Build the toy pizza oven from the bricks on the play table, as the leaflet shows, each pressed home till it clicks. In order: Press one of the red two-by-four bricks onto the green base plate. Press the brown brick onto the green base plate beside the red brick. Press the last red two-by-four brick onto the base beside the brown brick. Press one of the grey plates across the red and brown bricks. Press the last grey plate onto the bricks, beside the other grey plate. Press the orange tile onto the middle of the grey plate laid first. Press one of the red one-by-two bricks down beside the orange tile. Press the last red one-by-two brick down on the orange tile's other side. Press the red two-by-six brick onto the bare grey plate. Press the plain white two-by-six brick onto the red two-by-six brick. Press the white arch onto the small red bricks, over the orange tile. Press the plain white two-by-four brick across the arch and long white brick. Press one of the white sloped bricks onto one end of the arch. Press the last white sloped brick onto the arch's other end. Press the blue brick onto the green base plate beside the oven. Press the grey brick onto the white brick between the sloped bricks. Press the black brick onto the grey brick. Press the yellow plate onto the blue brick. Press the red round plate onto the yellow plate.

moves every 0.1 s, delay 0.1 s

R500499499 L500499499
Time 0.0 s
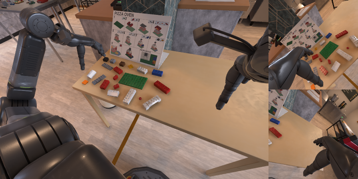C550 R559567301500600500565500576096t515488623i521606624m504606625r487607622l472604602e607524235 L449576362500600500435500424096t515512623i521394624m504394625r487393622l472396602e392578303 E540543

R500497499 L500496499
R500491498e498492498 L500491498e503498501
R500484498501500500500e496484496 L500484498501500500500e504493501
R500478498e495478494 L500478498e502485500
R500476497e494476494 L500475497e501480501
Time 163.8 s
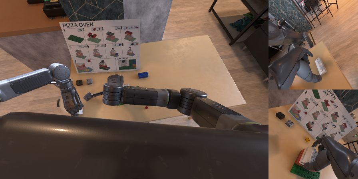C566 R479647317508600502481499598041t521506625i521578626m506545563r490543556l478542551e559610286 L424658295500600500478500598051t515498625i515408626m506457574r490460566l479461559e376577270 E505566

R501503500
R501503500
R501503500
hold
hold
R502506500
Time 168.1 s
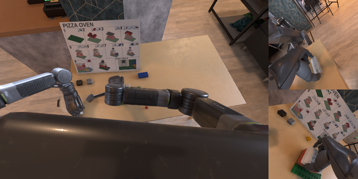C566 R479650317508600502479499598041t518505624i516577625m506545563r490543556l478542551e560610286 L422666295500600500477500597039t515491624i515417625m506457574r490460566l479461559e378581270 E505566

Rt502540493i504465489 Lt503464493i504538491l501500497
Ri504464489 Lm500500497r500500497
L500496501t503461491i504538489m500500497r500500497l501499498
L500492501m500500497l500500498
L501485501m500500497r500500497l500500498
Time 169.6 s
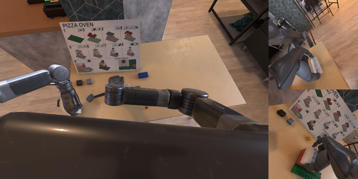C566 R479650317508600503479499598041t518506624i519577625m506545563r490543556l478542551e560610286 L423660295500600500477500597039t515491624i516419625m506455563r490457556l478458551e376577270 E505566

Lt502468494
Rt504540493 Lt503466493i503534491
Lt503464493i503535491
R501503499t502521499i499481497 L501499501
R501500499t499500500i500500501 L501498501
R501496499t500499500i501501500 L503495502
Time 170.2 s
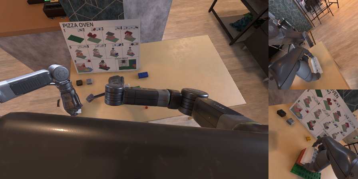C566 R479650317508600503479499598041t519506624i519578625m506545563r490543556l478542551e560610286 L423660295500600500477500597039t515491624i515419625m506455563r490457556l478458551e376577270 E505566

R501491499t500498500i501501500 L506492502t503466493i504534491
R503485501500498500500t500498500i500501500 L510489503
R506480504500495500500t500498500i500502500 L513487504
R512482509500489500500t499495500i499510500m500499504r500498504l501498502 L522483507
R517488516499481501500t498491500i498515500m500499506r500499504l500499503 L534480512
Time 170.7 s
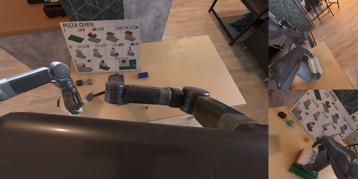C566 R481645317509600502475500597046t518502624i519581626m506545563r490543556l478542551e562608287 L426656296500600500477500597039t515491624i515419625m506455563r490457556l478458551e377577271 E505566

R523494520499475502500i497516500m500500506r500498507l501498506e544479514 L545478516
R526498522499472502500t498496500i497510499m500500506l500499504 L553478519
R526502523499471502500m500500505r500500503 L558480520
R525504523498471501500t499501500m500499504r500500502l500500502 L559482520
R525506522498472501500r500500502 L558484520e542514539
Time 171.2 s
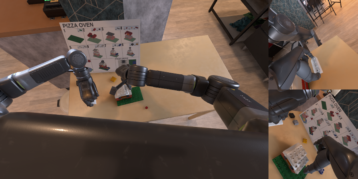C566 R492642327505600504436500577062t516493624i516597626m506544572r490541563l478540557e583598293 L450645304500600500477500597039t515491624i515419625m506455563r490457556l478458551e389588284 E505566

R525507522498472501500m500500501 L559486521e543504543
R526508522498472502500r500500502l501500501 L559489521500501500500e548503540
R525509522498473502500r500499501 L558492520e551505532
R525511522499473501500 L554497517
R524512521499473500500l500499501 L544506513
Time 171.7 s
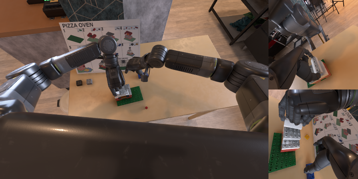C566 R504646339501600502406501535060t515494624i516595627m506544574r490541566l479540559e595583297 L481639315499600499478501597039t515491624i515419625m506455563r490457556l478458551e414593304 E505566

R523514520499474500500 L530513510
R520516519499475501500 L514519505
R516519514499478501500 L503519500
R509519508499485500500 L500511498
R504516503500492500500
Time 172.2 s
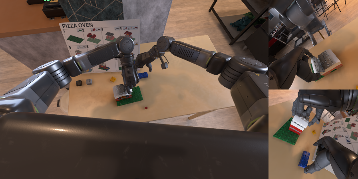C566 R516655350500600500400500491060t515494624i516595627m506544574r490540566l479539560e589584300 L495646319499600499478501597039t515491624i515419625m506455563r490457556l478458551e427596307 E505566

R502508501 Lt502466494i503533492
hold
hold
hold
hold
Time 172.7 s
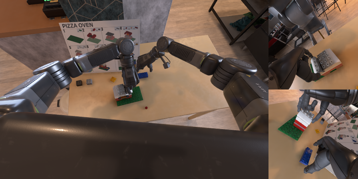C566 R517660351499600500401499484060t515494624i516595627m506544574r490540566l479539560e585586301 L495647319500600499478500597039t515491624i515419625m506455563r490457556l478458551e427596307 E505566

L499499499t503464493i504534491
R499498499
L499499498
hold
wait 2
R501501497500500499500t500505500i500502499 L498498499500500501500
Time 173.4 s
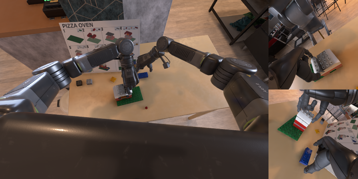C566 R517659351499600500401500484060t515494624i516595627m506544574r490540566l479539560e585586301 L495647319500600499478500597039t515491624i515419625m506455563r490457556l478458551e427596307 E505566

R502504496t500510500i500497499 L497498498
R502509496t500512500i500495499 L497498498
R501513497t500511500 L497499498
R500513498t499511500i499494499 L498501498
R501512498t499509500i499491499 L499502499
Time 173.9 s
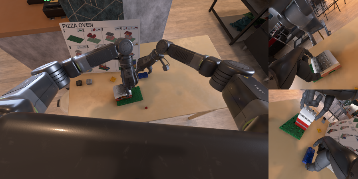C566 R518664349500600500401500484044t515508625i516590626m506544574r490540566l479539560e584588300 L493647318499600499478500597039t515491624i515419625m506455563r490457556l478458551e426596307 E505566

R501507499t500498500i500490500 L500503499
Rt501505499i501496500 L500503499
Rt502520497i502483499m500500498r500501498l500501498
Rt503537492i503471495m500500497r500500497l501500497
R499496499t503538491i503466493m500500497r500500497l501501497
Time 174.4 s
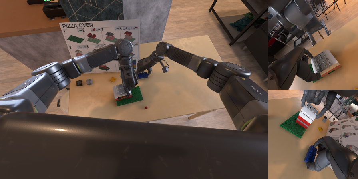C566 R518667350500600500401500484037t515512624i515585625m506544572r490540564l479539558e583589299 L493648318499600499478500597039t516491624i515419625m506455563r490457556l478458551e426596306 E505566

R499491499t503539490i504463492m500500497r500500497l501501497 Lt501464493
R500485499m500500497r500500497
R501481500i503462491m500500497r500500497l500500498
R500486500m500500497r500500497l500500498
hold
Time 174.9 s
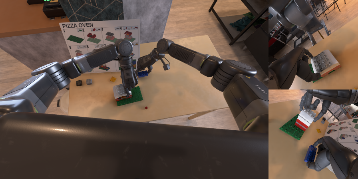C566 R518661350500600500401500484037t514513624i517585626m506544568r490540560l479540554e586587300 L493648318499600499478500597039t515491624i515419625m506455563r490457556l478458551e426596306 E505566

R500499499m500500497r500501497l500501498
hold
Rt505539489m500500497l500501498 L500501499
L499504499
Rt504538490i503463492m500501498r499501499l500501499 L499508498500500501500
L498511498
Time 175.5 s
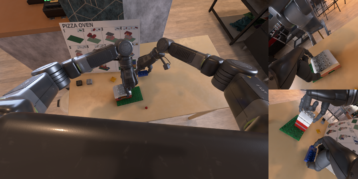C566 R518660349500600500401500484037t516513624i516585625m506544563r490541557l478541551e586587300 L493648318499600500478500597039t515491624i515419625m506455563r490457556l478458551e426597306 E505566

L498513497499500501500
Rt503537490i503464492r500502499 L499513497
L499513497t503465493
L497513497499500501500
Rt503536491i504465493 L496512497t503463492i505534491
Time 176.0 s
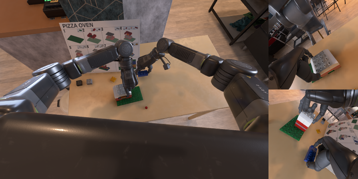C566 R518660350500600500401500484037t516513624i515585625m506545562r490543556l478542551e586587300 L493650318498600499477500597039t515492624i514420625m506455563r490457556l478458551e427597307 E505566

hold
L498510498t503461492i504535491
Rt503535491 L498507498
Rt503536491 L498503499500500500500
Lt503463493i505533492
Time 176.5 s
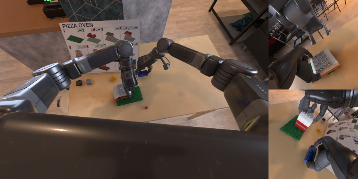C566 R518660350500600500401500484037t516513624i516585626m506545562r490543556l478542551e586587300 L493650318498600499477500597039t514492624i513420625m506455563r490457556l478458551e426597306 E505566

Lt503465494i505532492
Lt503467495i505531493
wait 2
Lt503469495i504527495
Lt501483500i502513501m500500501r499500500
Lt501498503i501495503m500501505r499501502l500500501
Lt501514501i501480500m500500506r500501504l500501503
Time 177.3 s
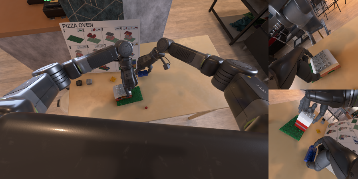C566 R518660350500600500401500484037t516513624i516585626m506545562r490543556l478542551e586587300 L493650318498600499477500597040t514492624i514418626m506455563r490457556l478458551e426597306 E505566

Lt501520498i501481498m500500506r500503507l501502506
Li500482496m500500506r500501507l501502507
Lt500510497m500500505r500501505
Lt500504499i500494498m500501504r500499503l500501503
Lm500500502r500500502
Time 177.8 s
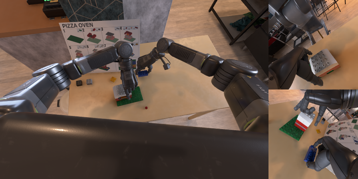C566 R518660349500600500401500484037t516513624i516585626m506545562r490543556l478542551e586587300 L493651318498600499477500597071t515511623i515395624m506456573r490460565l479461559e426597306 E505566

hold
R500498498500501500500 Lt500492502i500503501
R499493496500505500500 L500496499t500488502i500508502
R498487492500510500500e517492498 L500493499t500488501i500512501
R497486487500517500500 L500494499t500490499i500511500
R497489483500522500500 L500496499t500491494
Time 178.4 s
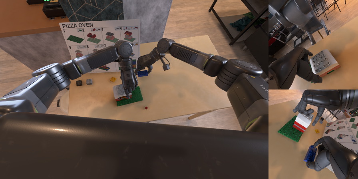C566 R517657347501600500400501494037t516513624i516585626m506545562r490543556l478542551e593584298 L493649318498600499477500597054t515500625i515407627m506456574r490460566l478461559e426597306 E505566

R496492480500526500500 L500493499t500490488i500507490
R495493479499528500500 L499488499t501489484i501511483
R494494477499528501500 L496480501500498500500t501494494i501510483
R494496478499528501500 L491474503500494500500t500503507i501509490
R494498478500529500500 L479476507500485500500t500499507i499500502
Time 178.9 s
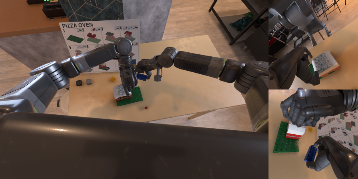C566 R515654338501600499407501536037t516513624i516585626m506545562r490543556l478542551e602582294 L492644318498600499476500597032t516486611i516421610m506456574r490460566l478461559e425595307 E505566

R495499479500529500500 L468483510500477500500t500486491i500506501m500500497r500500498l501499498
R494500479500529500500 L460491512500473499500t500496488i501503499m500501500r501500500l501500500
R494502481500528500500 L459498513501472499500t500496490i501501497m500500501r500500501
R494503481500528500500 L459503513501472500500t499504497i500501498r500500501l500500501e458490474
R496505480501528500500 L460506513500472500500t501498499i500501500e462489474
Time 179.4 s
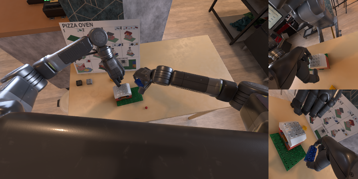C566 R512654327500600498438501578037t516513624i516585626m506545562r490543556l478542551e602596282 L476637324499600499440500580024t516481607i517427608m506457574r491460566l479461559e405592299 E505566

R496507481501526500500 L460509514500471500500t500494499i501508498m500500498r500500498l500499499
R497510484500522500500 L460511514501471500500t500499500i500501500m500500499r499500500l500500501
R498514490500514500500 L460514514501471500500t500498499i500503499r499500500l501500500
R499516494500507500500e492508494 L460517513501472500500t500501500i499496501m500500501r500500501l500500501
R500510497500503499500e496502498 L461521513501472500500
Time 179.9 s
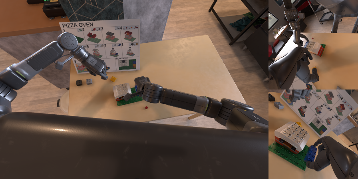C566 R510658319499600499475500597037t516513624i516585626m506545562r490543556l478542551e593609273 L454642332500600499407500537020t516478606i517430607m506456573r490460566l479461560e388586284 E505566

R501503500 L461525514501472501500t500501501
R501500500 L465530513501475501500
L471533510501479500500
L482529506500486500500
L493523502500494501500
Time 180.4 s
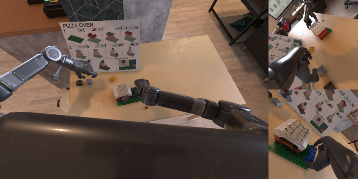C566 R510662318500600499478501598037t516513624i516585626m506545562r490543556l478542551e592610272 L435657339500600500400500490021t516478606i517428607m506456574r490460566l478461560e381585274 E505566

L499512501
L501504500
hold
hold
hold
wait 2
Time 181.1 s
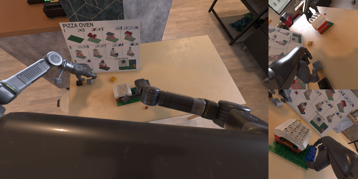C566 R510662318500600499478501598037t516513624i516585626m506545562r490543556l478542551e592610272 L433664340499600500401499485021t516478606i517428607m506456574r490460566l479461560e383588273 E505566

R501500500 L502499500
hold
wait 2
R502501500
R503503499
R503503499
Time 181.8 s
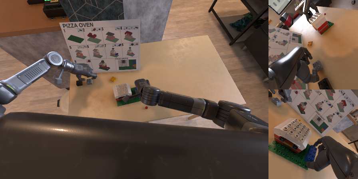C566 R510662318500600499478501598037t516513624i516585626m506545562r490543556l478542551e593610272 L433664340499600500401499485021t516478606i517428607m506456574r490460566l479461560e383588273 E505566

R503502499500500499500
R502502500
R501503500
R500503500
R500503499
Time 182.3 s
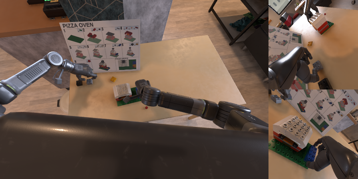C566 R511664318501600499478501598037t516513624i516585626m506545562r490543556l478542551e593610271 L433664340499600500401499485021t516478606i517428607m506456574r490460566l478461560e383588273 E505566

hold
hold
R501500499500500500500
R501498499
hold
R500498499
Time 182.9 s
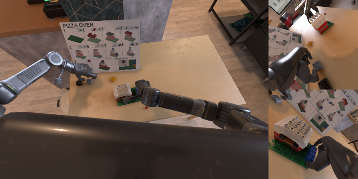C566 R511664318501600500478501598037t515513624i516585626m506545562r490543556l478542551e593611271 L433664340499600500401499485021t516478606i517428607m506456574r490460566l478461560e383588273 E505566

R500500499
R500501499
R501502500
R501503500
R501503500
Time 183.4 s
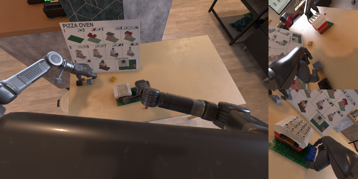C566 R511664318501600500478500598037t515513624i516585626m506545562r490543556l478542551e593611271 L433664340499600500401499485021t516478606i517428607m506456574r490460566l478461560e383588273 E505566

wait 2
R501500500
R501498500
hold
R501498501
R502500501
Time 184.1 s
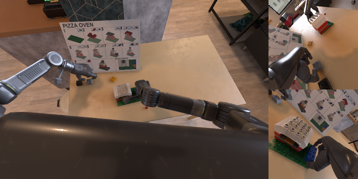C566 R511664317501600500478501598037t515513624i516585626m506545562r490543556l478542551e593611271 L433664340499600500401499485021t516478606i517428607m506456574r490460566l478461560e383588273 E505566

R501501500
R501503500
R501503500t504536490
hold
hold
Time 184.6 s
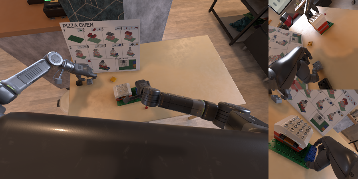C566 R511664318500600500478500598037t515513624i516585626m506545562r490543556l478542551e593611271 L433664340499600500401499485021t516478606i517428607m506456574r490460566l479461560e383588273 E505566

R502506499
R502510498499500499500
R503513497
R504515497498500499500
R504516497t502536491i503463492 L501499501
